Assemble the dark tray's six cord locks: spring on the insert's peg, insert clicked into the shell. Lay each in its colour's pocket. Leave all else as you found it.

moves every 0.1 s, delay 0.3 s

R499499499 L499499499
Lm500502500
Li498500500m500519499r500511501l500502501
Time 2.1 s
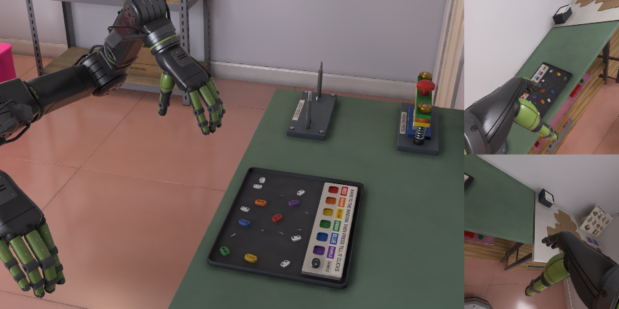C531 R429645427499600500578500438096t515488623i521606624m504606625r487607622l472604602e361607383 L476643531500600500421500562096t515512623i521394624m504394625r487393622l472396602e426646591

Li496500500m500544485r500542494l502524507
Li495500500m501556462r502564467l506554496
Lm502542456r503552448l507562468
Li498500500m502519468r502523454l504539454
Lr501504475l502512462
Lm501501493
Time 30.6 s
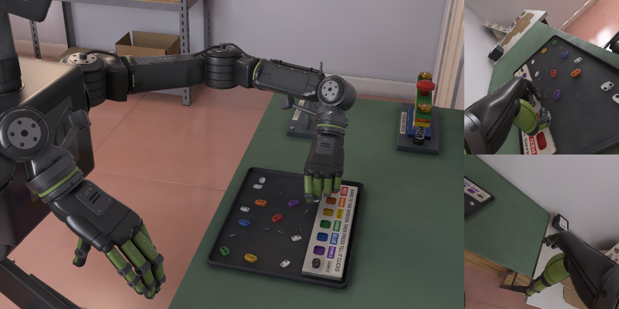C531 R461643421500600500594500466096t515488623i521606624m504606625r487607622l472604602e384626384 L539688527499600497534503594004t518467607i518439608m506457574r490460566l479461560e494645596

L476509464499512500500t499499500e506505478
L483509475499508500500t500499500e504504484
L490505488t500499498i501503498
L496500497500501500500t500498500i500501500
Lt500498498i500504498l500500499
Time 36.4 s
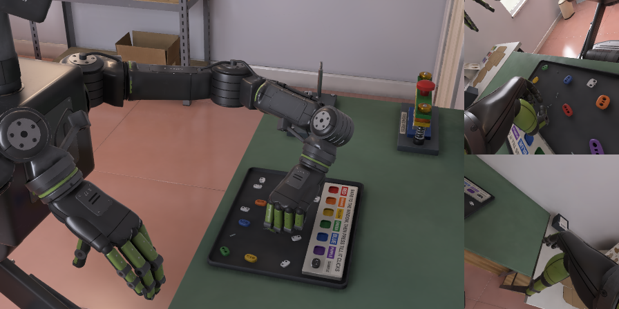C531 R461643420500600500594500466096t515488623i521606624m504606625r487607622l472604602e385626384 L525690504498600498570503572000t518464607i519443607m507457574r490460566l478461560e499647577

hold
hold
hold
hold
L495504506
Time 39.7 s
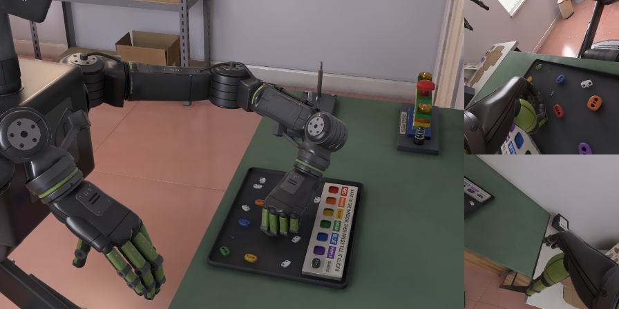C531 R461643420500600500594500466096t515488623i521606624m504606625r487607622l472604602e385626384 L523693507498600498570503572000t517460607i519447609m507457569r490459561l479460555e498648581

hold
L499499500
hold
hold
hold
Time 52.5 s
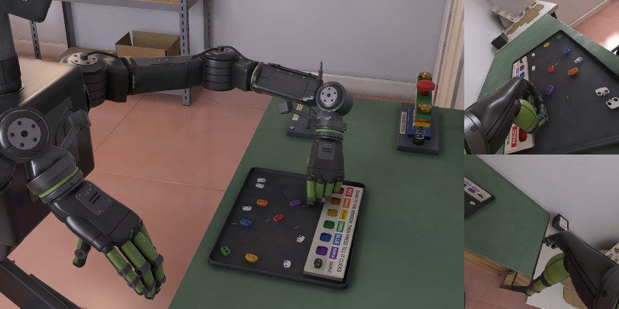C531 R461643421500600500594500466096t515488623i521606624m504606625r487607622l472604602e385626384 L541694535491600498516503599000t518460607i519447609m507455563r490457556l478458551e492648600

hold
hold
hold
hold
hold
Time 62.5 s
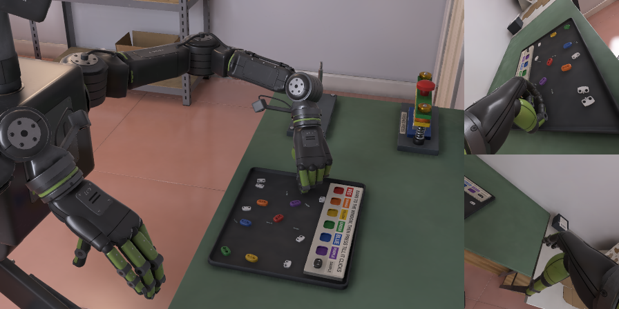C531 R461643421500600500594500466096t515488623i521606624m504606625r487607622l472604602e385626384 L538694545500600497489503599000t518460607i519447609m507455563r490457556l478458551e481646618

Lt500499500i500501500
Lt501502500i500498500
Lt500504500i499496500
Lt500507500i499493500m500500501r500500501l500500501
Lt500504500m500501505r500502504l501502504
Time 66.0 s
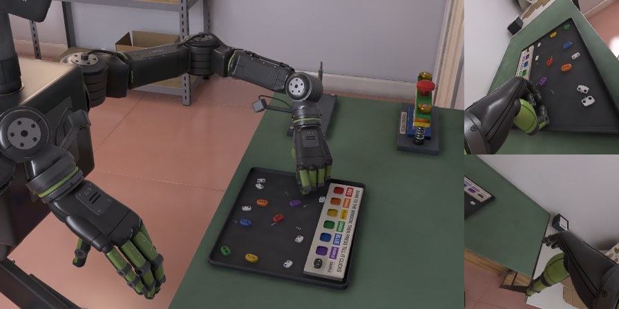C531 R461643421500600500594500466096t515488623i521606624m504606625r487607622l472604602e385626384 L538694545500600497489503599002t518465607i518440608m506456574r490460566l479461559e481646618

hold
hold
hold
hold
hold
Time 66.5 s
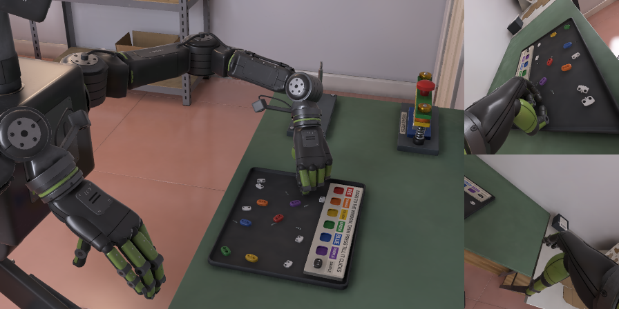C531 R461643421500600500594500466096t515488623i521606624m504606625r487607622l472604602e385626384 L538694545500600497489503599002t518465607i518440608m506456574r490460566l479461559e481646618

hold
hold
hold
hold
hold
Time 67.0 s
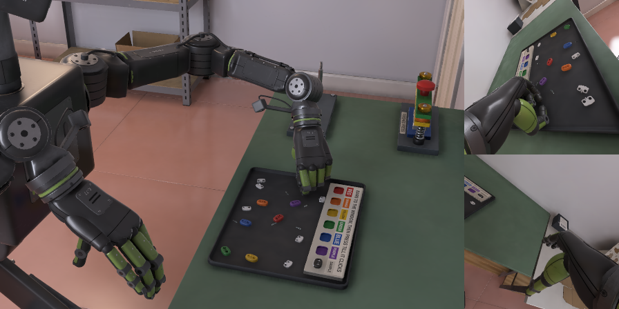C531 R461643421500600500594500466096t515488623i521606624m504606625r487607622l472604602e385626384 L538694545500600497489503599002t518465607i518440608m506456574r490460566l479461559e481646618

hold
hold
hold
hold
hold
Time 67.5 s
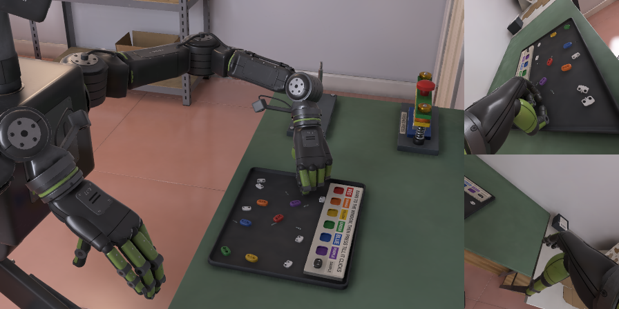C531 R461643421500600500594500466096t515488623i521606624m504606625r487607622l472604602e385626384 L538694545500600497489503599002t518465607i518440608m506456574r490460566l479461559e481646618

hold
hold
hold
hold
hold
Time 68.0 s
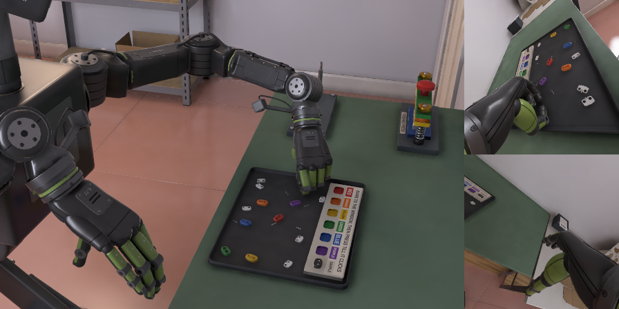C531 R461643421500600500594500466096t515488623i521606624m504606625r487607622l472604602e385626384 L538694545500600497489503599002t518465607i518440608m506456574r490460566l479461559e481646618

hold
hold
L499498500
L499496500
L499492500
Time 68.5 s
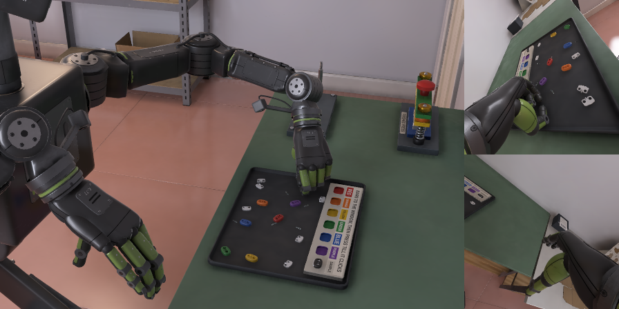C531 R461643421500600500594500466096t515488623i521606624m504606625r487607622l472604602e385626384 L538694545500600497489503599002t518465607i518440608m506456574r490460566l479461559e481646618

L500490501
L505492502
L510497504
L507499503
hold
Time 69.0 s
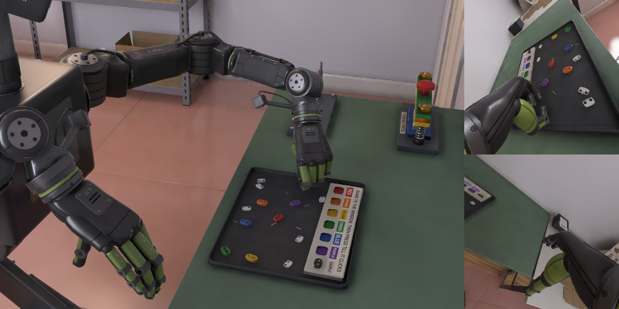C531 R461643421500600500594500466096t515488623i521606624m504606625r487607622l472604602e385626384 L539691546500600497489503599002t518465607i518440608m506456574r490460566l479461559e481645617

hold
Li500501500
Lt500498498i500503499r500500499
Lt500497500i500503500r500501500
Lt500497498i500503498r500500499
Lt500499501i500501501r500500501
Lt500499499i500503499r500500499
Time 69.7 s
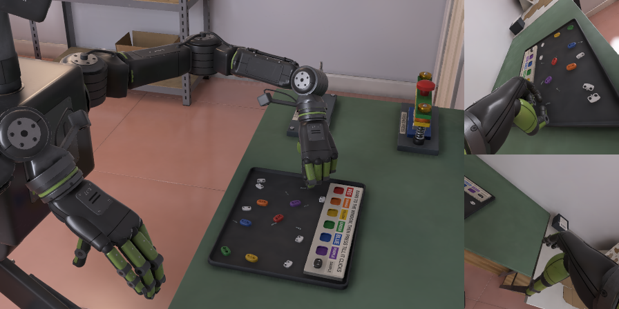C531 R461643421500600500594500466096t515488623i521606624m504606625r487607622l472604602e385626384 L540691546500600497489503599000t518464606i518442607m506456574r490460566l479461559e482645616

Lt500496498i501505498m500500497r500500497l500499498
Lt500500499i500502500m500500501r500499500l500500501
Lt500501501i500498501m500500501r500500501l500500501
hold
hold
hold
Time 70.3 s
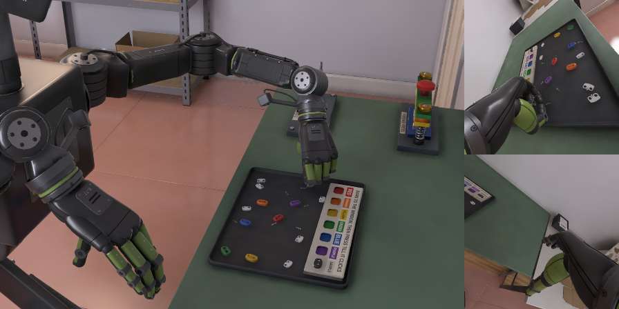C531 R461643421500600500594500466096t515488623i521606624m504606625r487607622l472604602e385626384 L540691546500600497489503599000t518461605i519446607m506457573r490459565l478461559e482645616

hold
hold
L498499499500503500500
L497500499500507500500
L495501498500511500500
L493501497500513500500e505499494
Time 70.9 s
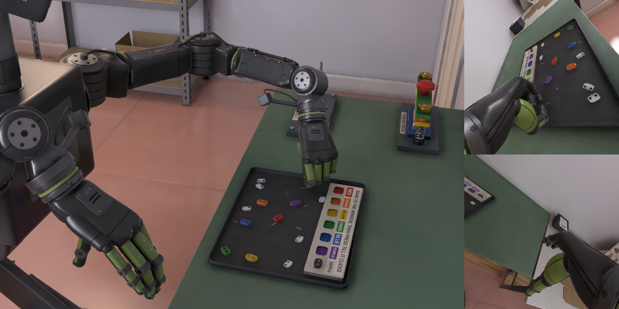C531 R461643421500600500594500466096t515488623i521606624m504606625r487607622l472604602e385626384 L540691546500600497491503600000t518462606i519443608m506456574r490460566l478461560e482645616

L493500497500512500500
L496500499500508500500
L498502500500504500500
L498503500
L499503500
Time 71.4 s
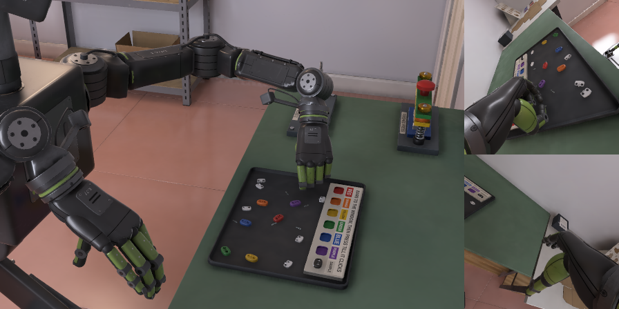C531 R461643421500600500594500466096t515488623i521606624m504606625r487607622l472604602e385626384 L538692545500600496511504599000t518462606i519443608m506456574r490460566l478461560e484645613

L499503500
L499503500
L499502500
hold
hold
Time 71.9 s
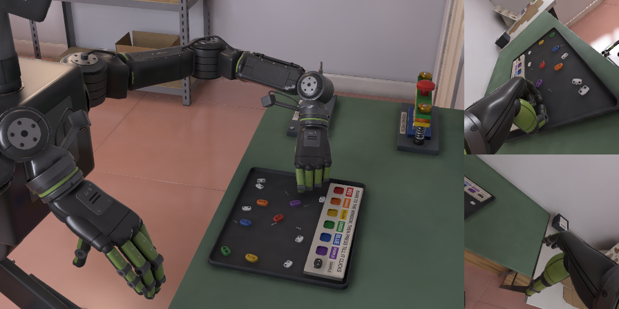C531 R461643421500600500594500466096t515488623i521606624m504606625r487607622l472604602e384626384 L538694545499600497512504599000t518462606i519443608m506456574r490460566l478461560e484646613

hold
hold
hold
Lt500496500i500505500
hold
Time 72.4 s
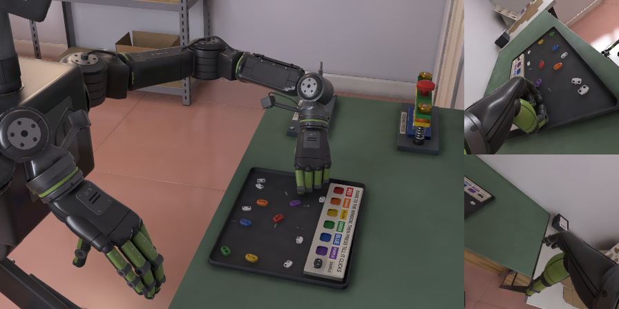C531 R461643421500600500594500466096t515488623i521606624m504606625r487607622l472604602e384626384 L538694545499600497512504599000t518462606i519443608m506456574r490460566l478461560e484646613

Lt500496500
Lt500501500i500501500
Lt500499498i500502498m500500498r500500498l501500498
Lm500500497r500500497
Lt500497499i500503499m500500497l501500497
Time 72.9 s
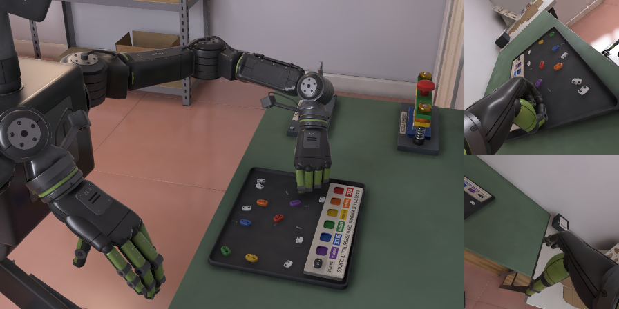C531 R461643421500600500594500466096t515488623i521606624m504606625r487607622l472604602e384626384 L538694545499600497512504599000t518460607i519446608m506457574r490460566l478461560e484646613

Lm500500497r500500497
Lm500500497r500499498l500499498
hold
Lr500499499l500499499
hold
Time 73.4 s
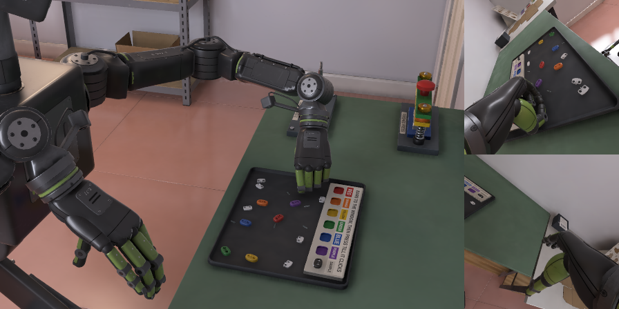C531 R461643421500600500594500466096t515488623i521606624m504606625r487607622l472604602e385626384 L538694545499600497512504599000t517461607i519447608m507456570r490460562l479461556e484646613

hold
L500498500
L500496500
L499492500
L499489500
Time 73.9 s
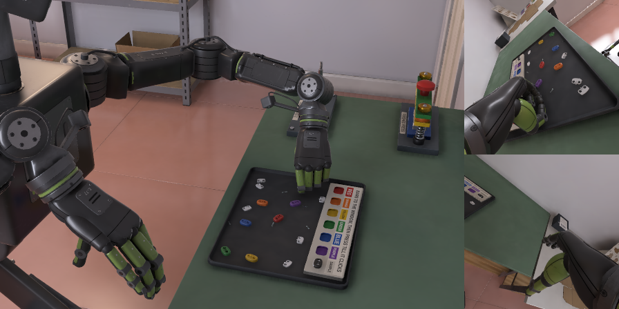C531 R461643421500600500594500466096t515488623i521606624m504606625r487607622l472604602e384626384 L538694545499600497512503599000t517460607i519447608m507456569r490459561l479460555e484646613

hold
hold
L499499500
hold
hold
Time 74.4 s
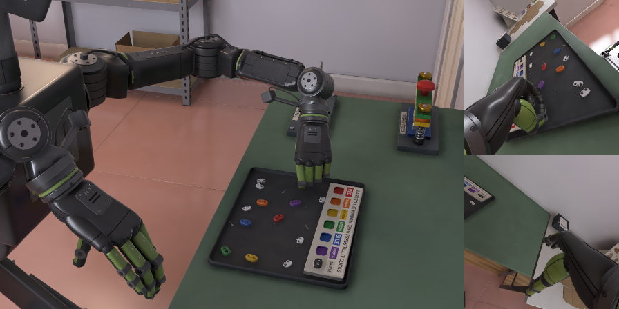C531 R461643421500600500594500466096t515488623i521606624m504606625r487607622l472604602e385626384 L538691545499600497512503599000t517460607i519447609m507456569r490459561l479460555e484645613

hold
hold
hold
hold
hold
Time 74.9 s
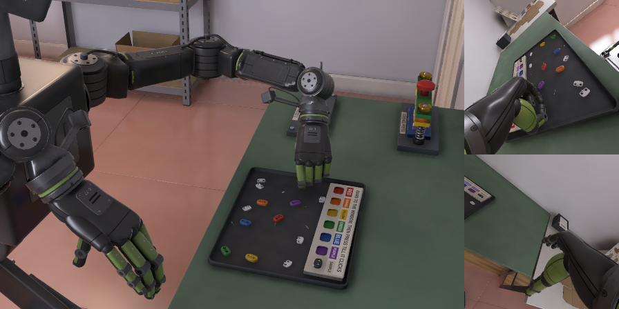C531 R461643421500600500594500466096t515488623i521606624m504606625r487607622l472604602e385626384 L537691545499600497512503599000t517460607i519447609m507456569r490459561l479460555e484645613

hold
hold
hold
hold
hold
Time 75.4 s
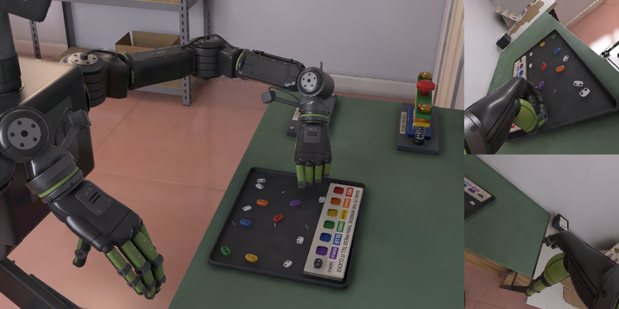C531 R461643421500600500594500466096t515488623i521606624m504606625r487607622l472604602e385626384 L538691545499600497512504599000t517460607i519447609m507456569r490459561l479460555e484645613

L508496486501503504500
L515494473501506508500
L511495477501505507500
hold
hold
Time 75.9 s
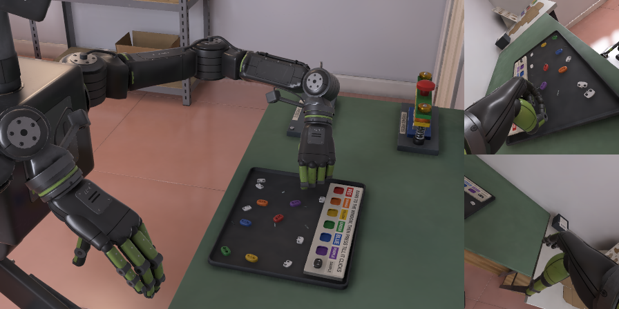C531 R461643421500600500594500466096t515488623i521606624m504606625r487607622l472604602e384626384 L540690540493600497516504599000t517460607i519447609m507456569r490459561l479460555e490646605

hold
hold
hold
hold
hold
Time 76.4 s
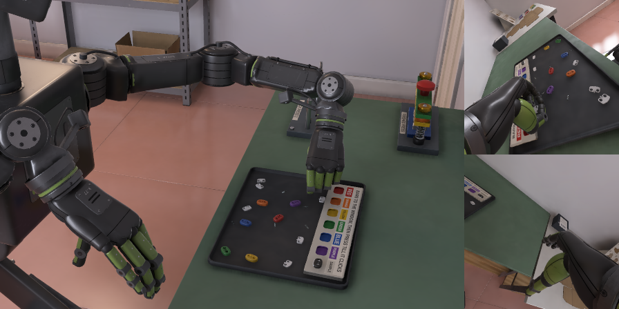C531 R461643421500600500594500466096t515488623i521606624m504606625r487607622l472604602e384626384 L541690538491600498517504598000t517460607i519447609m507456569r490459561l479460555e491646602

hold
hold
hold
hold
hold
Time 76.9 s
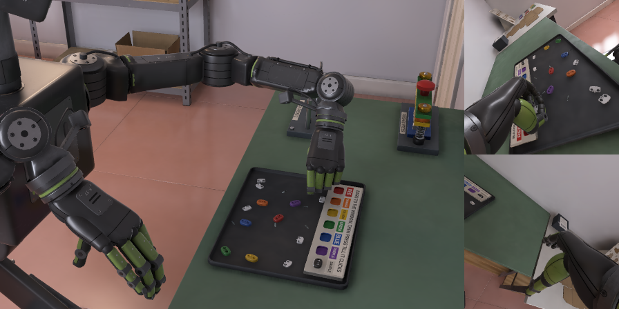C531 R461643421500600500594500466096t515488623i521606624m504606625r487607622l472604602e384626384 L541690538491600498517503598000t517460607i519447609m507456569r490459561l479460555e491646601

hold
hold
hold
hold
hold
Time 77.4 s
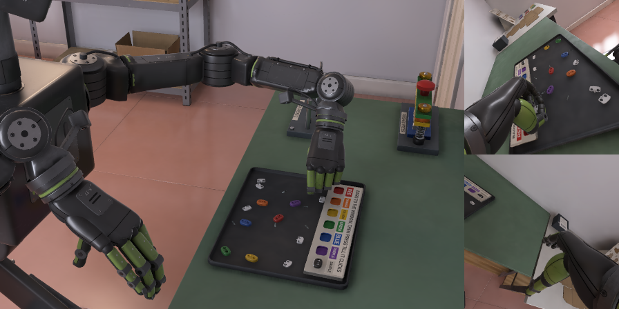C531 R461643421500600500594500466096t515488623i521606624m504606625r487607622l472604602e384626384 L541690538491600498517503598000t517460607i519447609m507456569r490459561l479460555e491646601

hold
hold
hold
hold
hold
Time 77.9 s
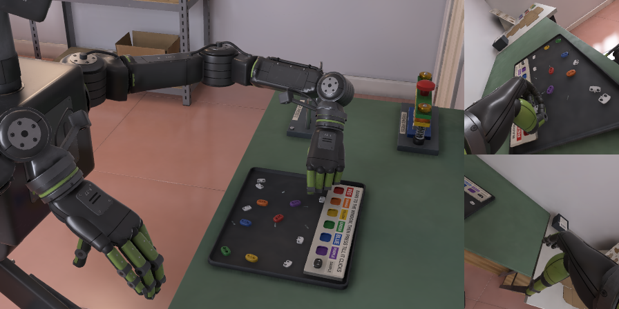C531 R461643421500600500594500466096t515488623i521606624m504606625r487607622l472604602e385626384 L541690537491600498517503598000t517460607i519447609m507456569r490459561l479460555e491646601

hold
hold
hold
hold
hold
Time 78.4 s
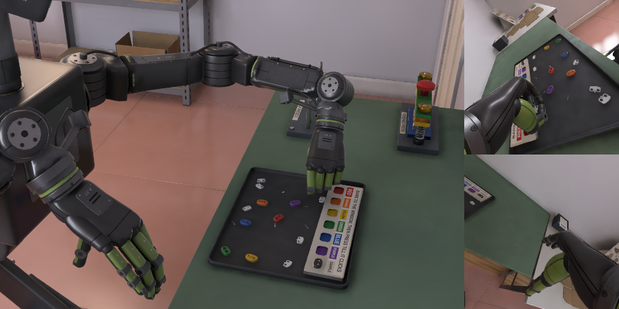C531 R461643421500600500594500466096t515488623i521606624m504606625r487607622l472604602e385626384 L541690537491600498517503598000t517460607i519447609m507456569r490459561l479460555e491646601

hold
hold
hold
Lt502497498
hold
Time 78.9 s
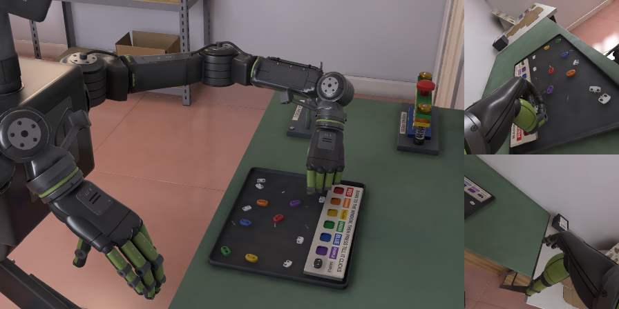C531 R461643421500600500594500466096t515488623i521606624m504606625r487607622l472604602e384626384 L541690537491600498517503598000t517460607i519447609m507456569r490459561l479460555e491646601

hold
hold
hold
hold
hold
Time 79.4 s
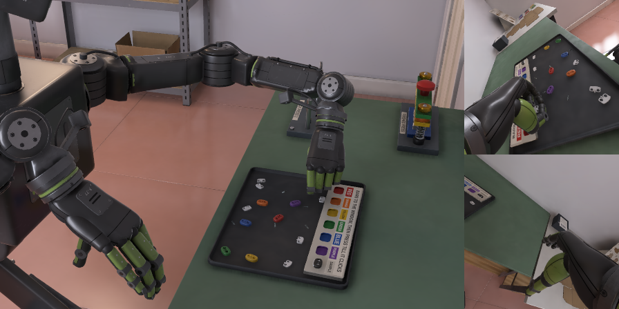C531 R461643421500600500594500466096t515488623i521606624m504606625r487607622l472604602e384626384 L541690537491600498517503598000t519460606i519447609m507456569r490459561l479460555e491646601

hold
hold
hold
hold
hold
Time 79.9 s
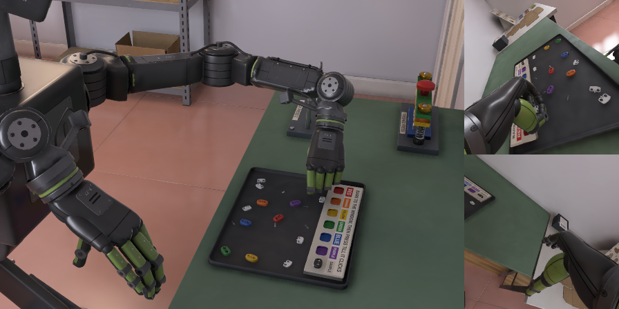C531 R461643421500600500594500466096t515488623i521606624m504606625r487607622l472604602e384626384 L541690537491600498517503598000t519460606i519447609m507456569r490459561l479460555e491646601

hold
hold
hold
hold
hold
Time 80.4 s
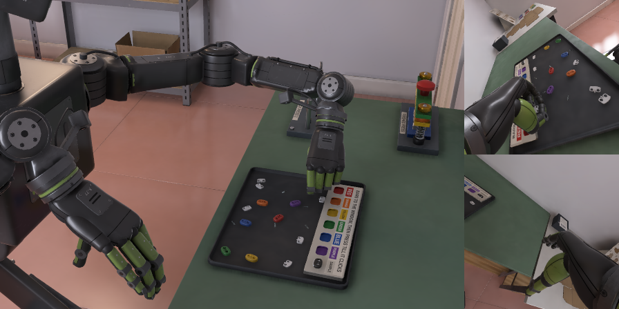C531 R461643421500600500594500466096t515488623i521606624m504606625r487607622l472604602e384626384 L541690537491600498517503598000t519460606i519447609m507456569r490459561l479460555e491646601

hold
hold
Lt499497498
L499502498500499500500
L500506495
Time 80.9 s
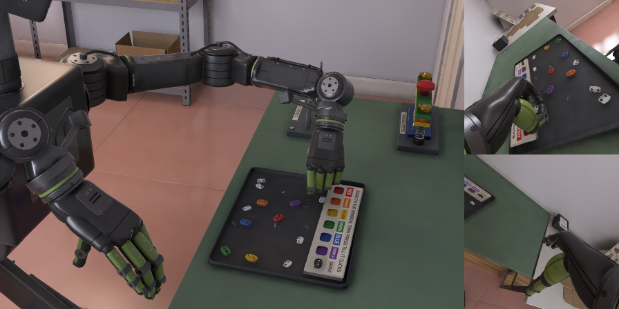C531 R461643421500600500594500466096t515488623i521606624m504606625r487607622l472604602e384626384 L541690537491600498517503598000t518460606i519447609m507456569r490459561l479460555e491646601

L500508495500499500500
L500507497
L499505499
L499503500
L500501501
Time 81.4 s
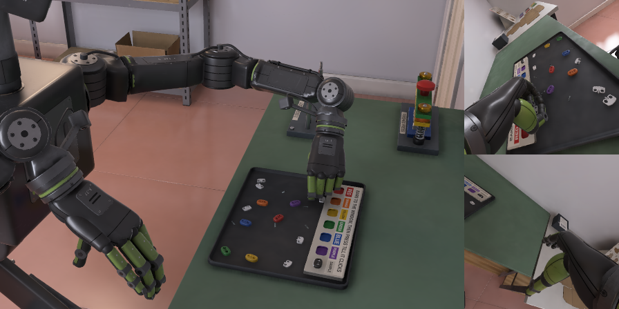C531 R461643421500600500594500466096t515488623i521606624m504606625r487607622l472604602e384626384 L542693536490600498516503599000t518460606i519447609m507456569r490459561l479460555e492647600

L501500500
L501499500
L501499500
hold
L500499500
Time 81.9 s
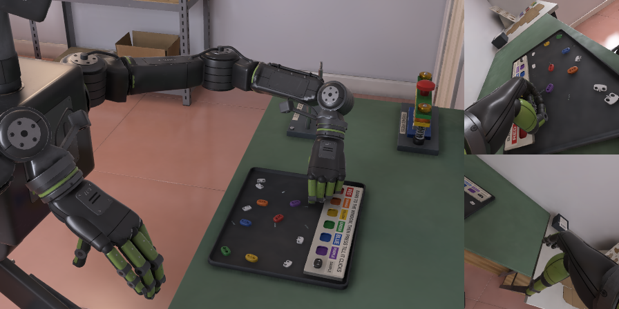C531 R461643421500600500594500466096t515488623i521606624m504606625r487607622l472604602e384626384 L542694536490600498516504599000t518460606i519447609m507456569r490459561l479460555e492648600

hold
hold
hold
hold
hold
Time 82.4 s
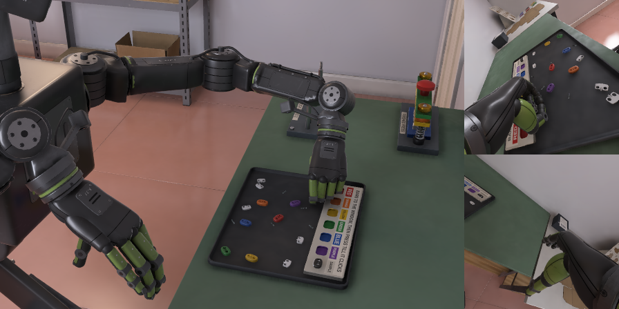C531 R461643421500600500594500466096t515488623i521606624m504606625r487607622l472604602e384626384 L542694536491600498516504599000t518460606i519447609m507456569r490459561l479460555e492648600

hold
hold
hold
hold
hold
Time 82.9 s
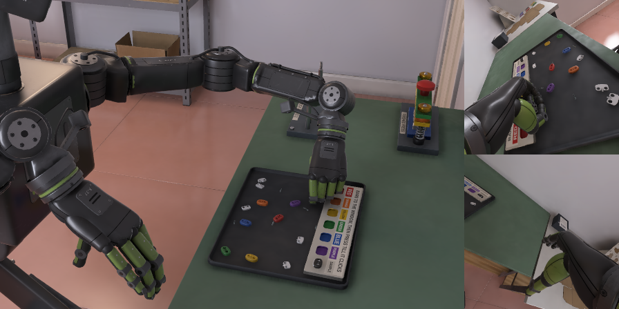C531 R461643421500600500594500466096t515488623i521606624m504606625r487607622l472604602e385626384 L542694536491600498516504599000t518460606i519447609m507456569r490459561l479460555e492648600

hold
hold
Lt500498500i501503498
hold
hold
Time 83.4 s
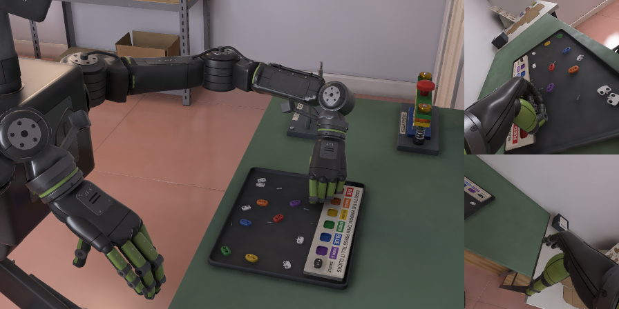C531 R461643421500600500594500466096t515488623i521606624m504606625r487607622l472604602e385626384 L542694536491600498516504599000t518460606i519447609m507456569r490459561l479460555e492648600

L499499500
Lt500497498
hold
hold
hold
